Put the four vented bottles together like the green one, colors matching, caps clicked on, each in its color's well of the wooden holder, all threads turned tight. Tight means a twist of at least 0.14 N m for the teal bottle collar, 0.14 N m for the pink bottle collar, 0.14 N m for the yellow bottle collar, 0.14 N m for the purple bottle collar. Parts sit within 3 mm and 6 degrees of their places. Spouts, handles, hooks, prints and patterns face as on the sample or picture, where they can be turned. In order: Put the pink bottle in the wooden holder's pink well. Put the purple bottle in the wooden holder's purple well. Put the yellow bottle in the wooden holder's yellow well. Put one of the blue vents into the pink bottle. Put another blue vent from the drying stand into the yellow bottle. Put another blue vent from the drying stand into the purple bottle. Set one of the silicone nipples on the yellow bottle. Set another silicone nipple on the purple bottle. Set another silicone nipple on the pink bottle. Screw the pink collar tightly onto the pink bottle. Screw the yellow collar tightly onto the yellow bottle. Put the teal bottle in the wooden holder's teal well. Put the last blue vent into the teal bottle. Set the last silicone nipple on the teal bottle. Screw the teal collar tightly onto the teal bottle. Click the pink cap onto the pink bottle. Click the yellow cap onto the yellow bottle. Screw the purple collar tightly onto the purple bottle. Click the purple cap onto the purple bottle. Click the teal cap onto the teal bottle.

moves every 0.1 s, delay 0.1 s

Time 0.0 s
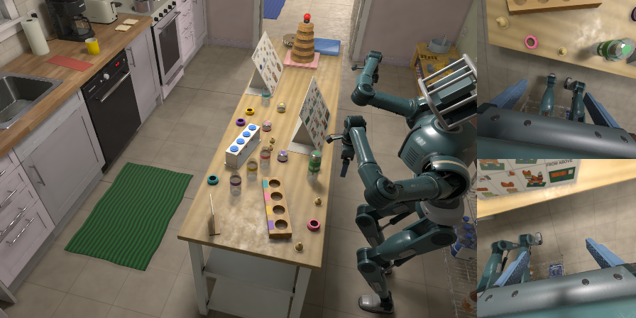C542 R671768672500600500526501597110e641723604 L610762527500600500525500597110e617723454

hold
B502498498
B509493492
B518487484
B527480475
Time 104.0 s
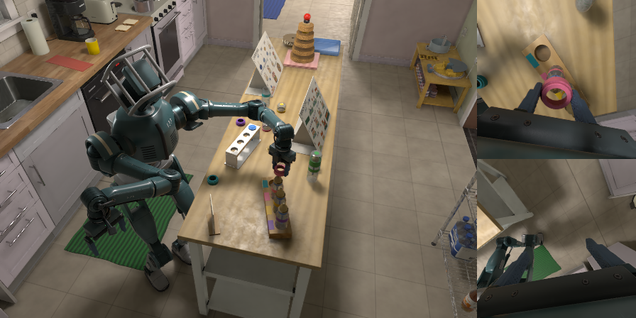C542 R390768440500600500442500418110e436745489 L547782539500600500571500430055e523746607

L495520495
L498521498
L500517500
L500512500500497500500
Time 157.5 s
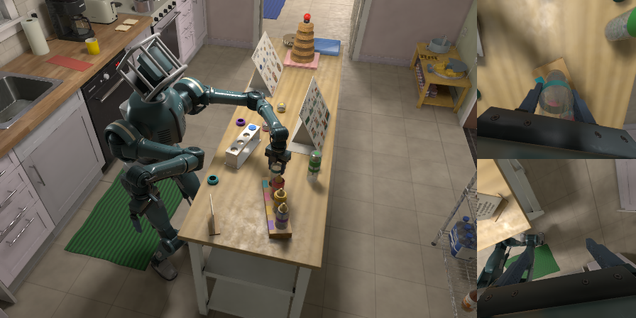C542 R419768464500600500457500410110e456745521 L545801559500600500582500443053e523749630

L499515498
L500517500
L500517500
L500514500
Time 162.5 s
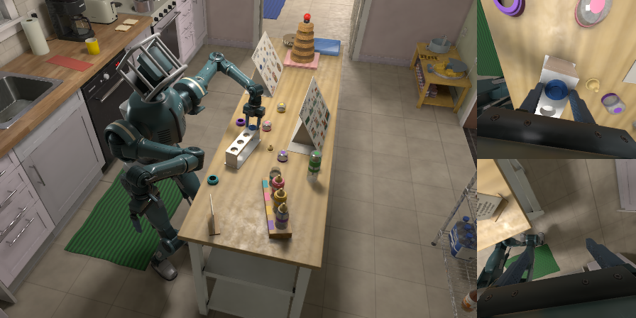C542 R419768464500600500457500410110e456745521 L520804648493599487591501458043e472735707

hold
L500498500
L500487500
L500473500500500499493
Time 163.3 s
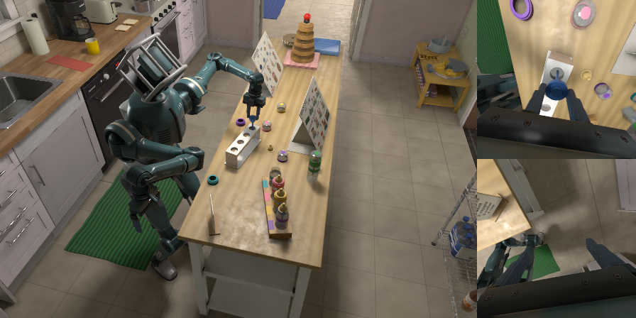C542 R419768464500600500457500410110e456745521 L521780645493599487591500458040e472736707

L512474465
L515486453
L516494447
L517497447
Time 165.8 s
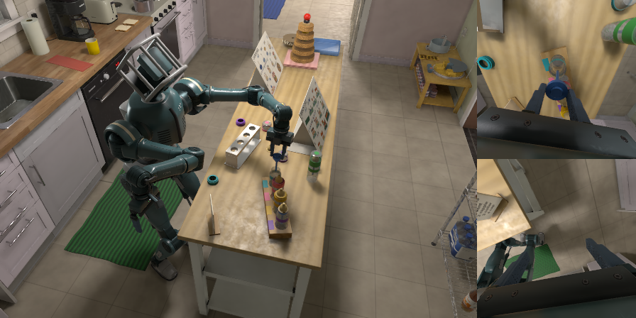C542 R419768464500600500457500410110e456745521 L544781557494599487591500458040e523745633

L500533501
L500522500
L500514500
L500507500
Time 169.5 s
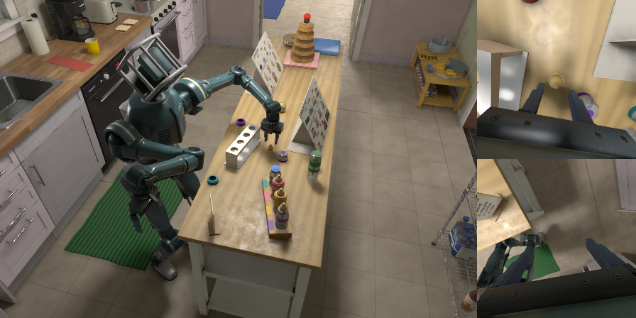C542 R419768464500600500457500410110e456745521 L545815631500600500591500458047e500746690

hold
hold
L500512500
L500522500
L500525500
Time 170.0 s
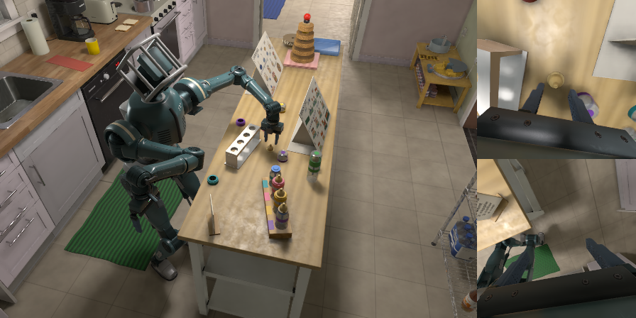C542 R419768464500600500457500410110e456745521 L545819631500600500591500458047e501747689

L500522500
L499517500
L499512500
L500506500
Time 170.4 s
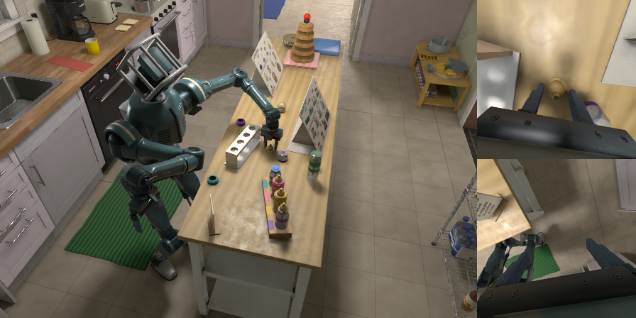C542 R419768464500600500457500410110e456745521 L544827631500600500591500458047e501749688

hold
hold
L500500500500500500476
hold
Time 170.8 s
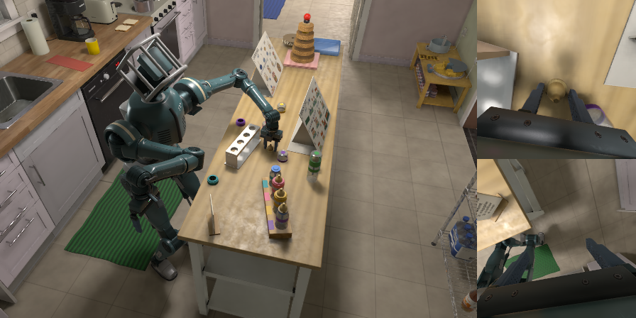C542 R419768464500600500457500410110e456745521 L544828631500600500591500458045e501749688

hold
hold
hold
hold
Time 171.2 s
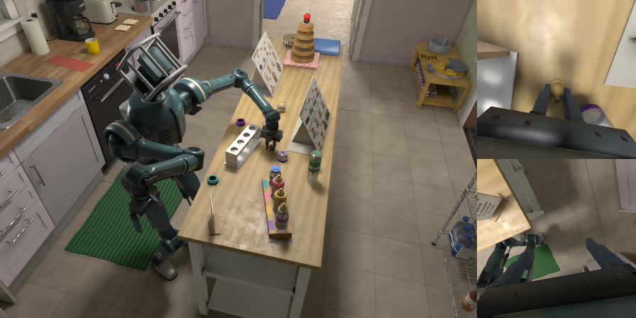C542 R419768464500600500457500410110e456745521 L544828631500600500591500458025e501749688

hold
L500499500
L500496500
L500488499
L500479496
L500471485e506493495
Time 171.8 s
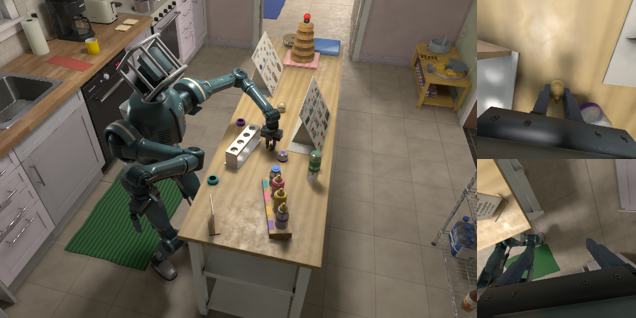C542 R419768464500600500457500410110e456745521 L544823630500600500591500458025e501748688

L501466472e513497486
L501466463
L501469459
L501473455
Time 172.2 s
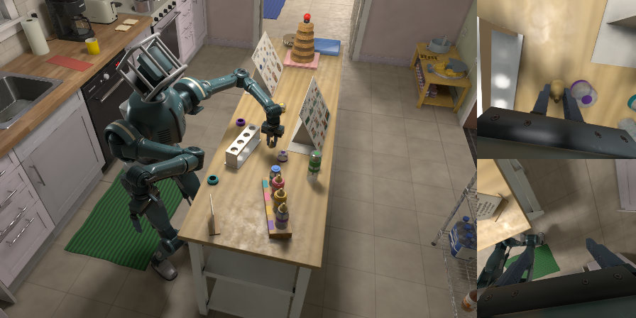C542 R419768464500600500457500410110e456745521 L545809616500600500591500458025e508748681

L501477453
L501479452
L502479451
L501479451
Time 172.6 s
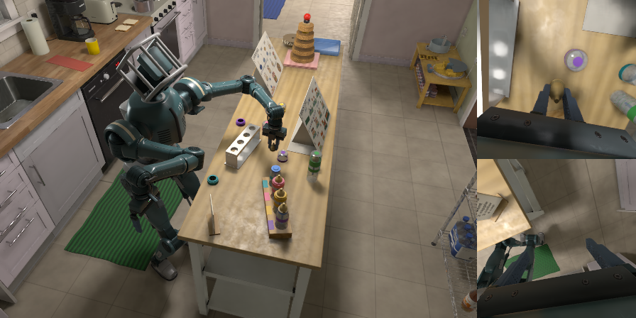C542 R419768464500600500457500410110e456745521 L545799595500600500591500458025e517750664

L501479452
L501478453
L501479452
L501486455
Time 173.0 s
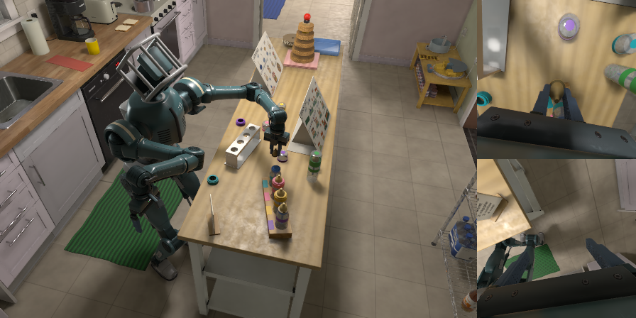C542 R419768464500600500457500410110e456745521 L545791577500600501591500458025e522748644

L501493459
L501497468
L500500479
L500500490
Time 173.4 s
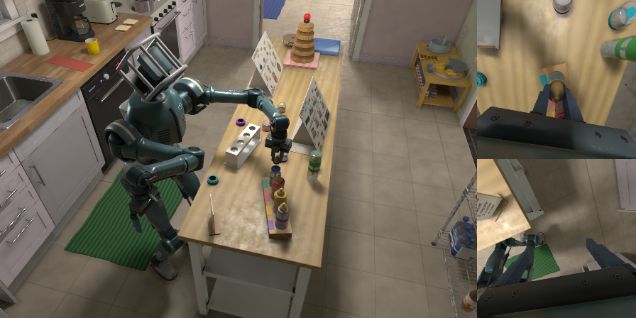C542 R419768464500600500457500410110e456745521 L545788560500600501591500458025e523746630

hold
hold
hold
hold
hold
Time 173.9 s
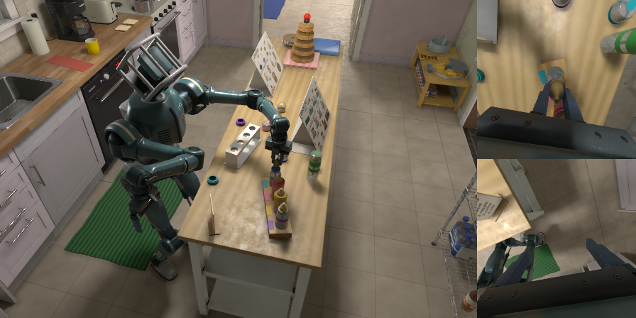C542 R419768464500600500457500410110e456745521 L545788560500600500591500458025e523746630

L500501501
hold
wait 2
L498505495
L497509491
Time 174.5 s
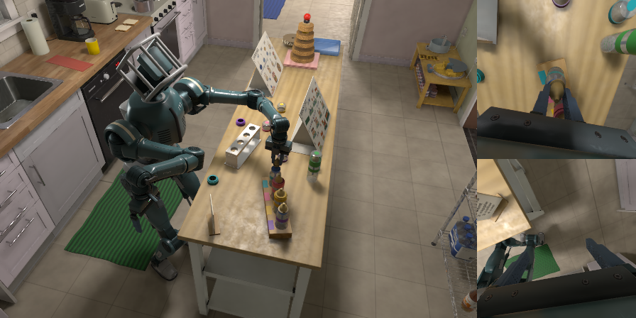C542 R419768464500600500457500410110e456745521 L545788560500600500591500458025e523747630

L497511493
L499510498
L500507500
L500503500500500500518
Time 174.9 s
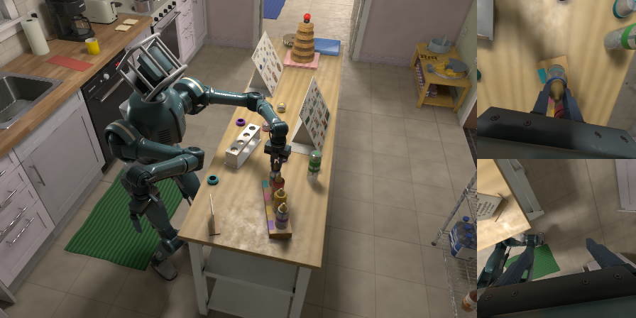C542 R419768464500600500457500410110e456745521 L544792557500600500591500458025e523748628

hold
hold
L500502500
hold
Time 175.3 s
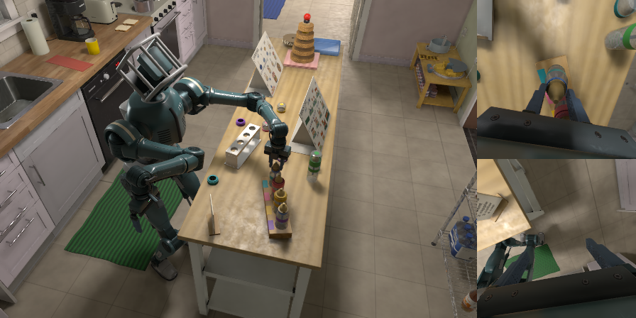C542 R419768464500600500457500410110e456745521 L544793557500600501591500458043e523748628

hold
L500486500
L498472501
Re500499500 L487465502e501481503
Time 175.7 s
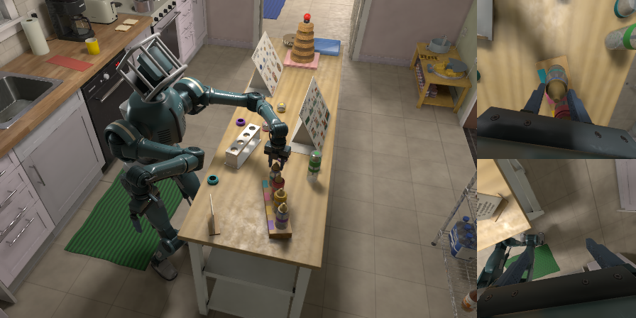C542 R419768464500600500457500410110e456745521 L544787557500600500591500458043e523746628

Re500500500 L474467504500500500526e501476509
L461478506e501482512
Re500499500 L453491507e500486515
L451508508e500495513
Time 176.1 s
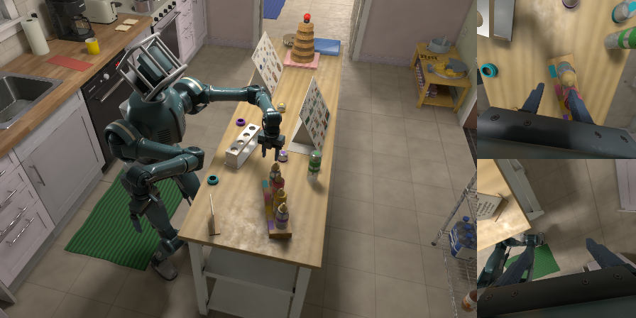C542 R419768464500600500457500410110e456744521 L529778560501600500591499458061e523738633

L454522508e500506511
L456530507e501513507
L457533506e500514505
L457533506
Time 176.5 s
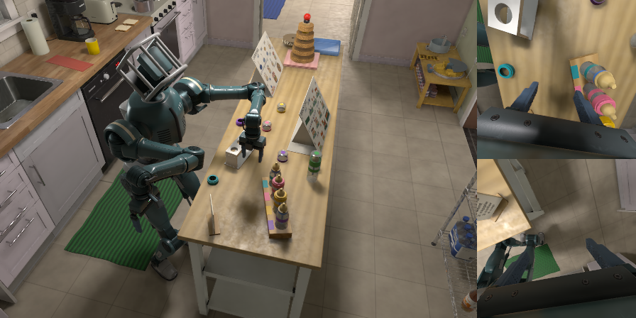C542 R419768464500600500457500410110e456744521 L509789563500600500591500458069e523742637

L458532506
L457532507500500501500
L457532507
L456532507
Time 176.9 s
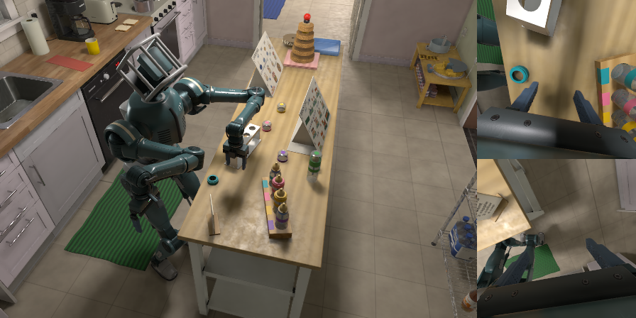C542 R419768464500600500457500410110e456744521 L493801566500600500591500458069e523749635

L457531507
L459529506
L463526505
L473519504
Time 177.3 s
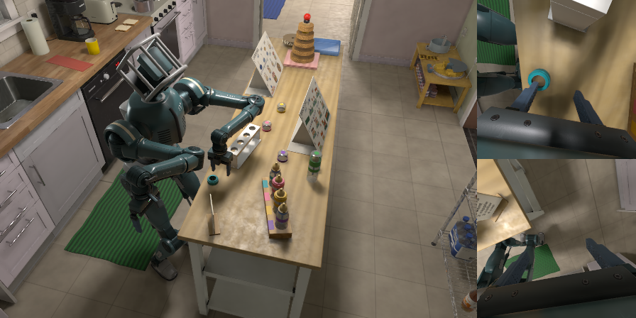C542 R419768464500600500457500410110e456744521 L473815570500600500591501458069e521758628

L483512503
L492506502
hold
hold
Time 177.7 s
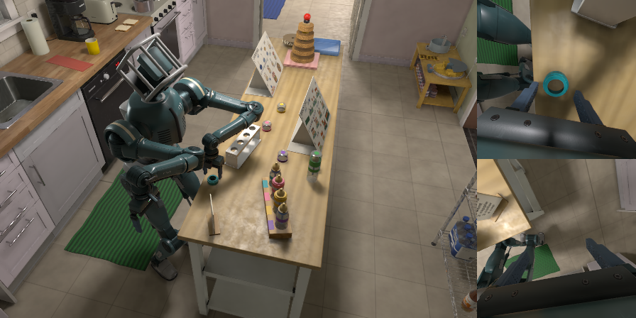C542 R419768464500600500457500410110e456744521 L469818571499600500591501458069e520761626

hold
L500508499
L500516499
L499519500
L500517500
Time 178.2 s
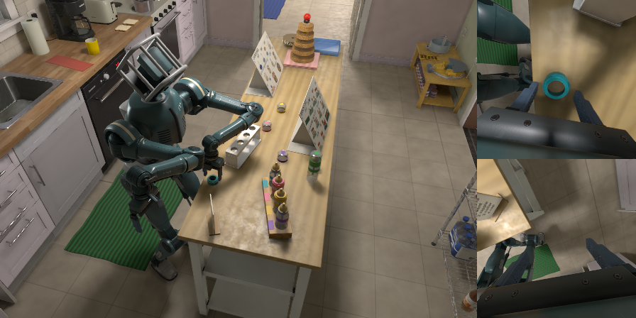C542 R419768464500600500457500410110e456744521 L468824571499600500591501458069e519764626

L500513500
L500509500
hold
L500501500
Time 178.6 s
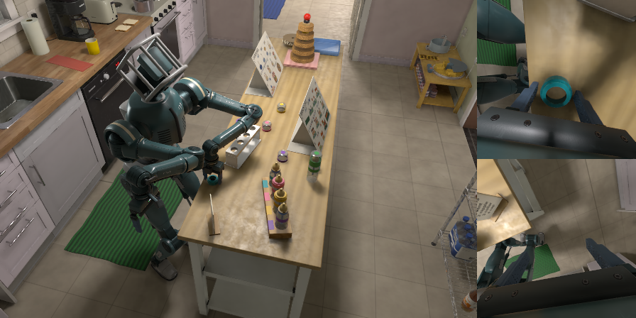C542 R419768464500600500457500410110e456744521 L468828571499600500591501458069e519766626

L500500500500500500474
hold
hold
hold
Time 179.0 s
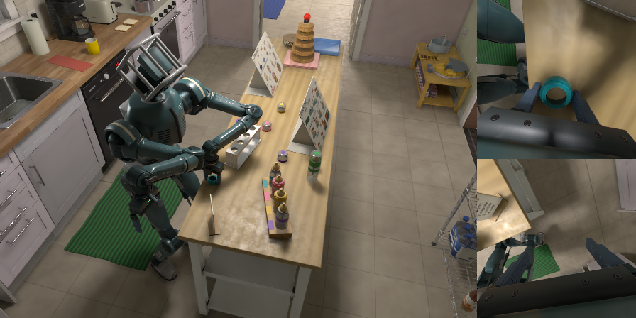C542 R419768464500600500457500410110e456744521 L468828571499600500591501458056e519766626

L500498500
L501489500
L505479500
L517472498
